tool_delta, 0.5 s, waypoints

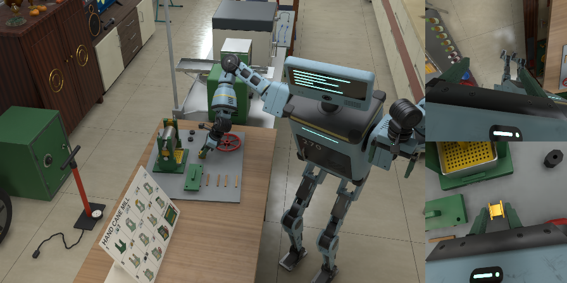R -95 1338 1620, -51 86 5, 10 0 99, 39. L 551 897 989, 0 100 0, -76 0 65, 110. Base. Camera 1390, -2 62 79, 100 3 0

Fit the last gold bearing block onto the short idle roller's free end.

R497499503500500501479 L500500500 B500500500
